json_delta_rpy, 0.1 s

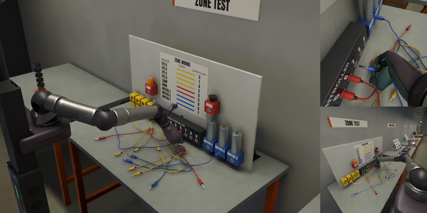R 657 -319 47, 46 27 -84, -2 -95 -31, 3, tips 16 34 106, 18 58 108, 6 45 63, -10 44 55, -22 42 51. Base. Camera -443 -1529 1077, 56 70 -45, 77 -64 -2

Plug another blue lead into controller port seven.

{"arm": {"grip": 0.00, "thumb": {"thumb_x": -1.7, "thumb_y": -0.3, "thumb_z": 0.2}}}
